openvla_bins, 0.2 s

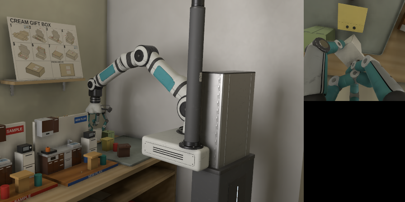R -324 156 1791, -4 99 14, -98 -1 -20, 43, tips 0 -44 149, -13 4 121, 13 18 146, -13 18 146, 20 7 93. Base. Camera 534, 3 -99 -14

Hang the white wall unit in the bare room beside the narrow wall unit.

129 102 116 128 138 129 45 128 131 127 128 128 128 128 127 128 129 126 128 128 128 128 128 128 128
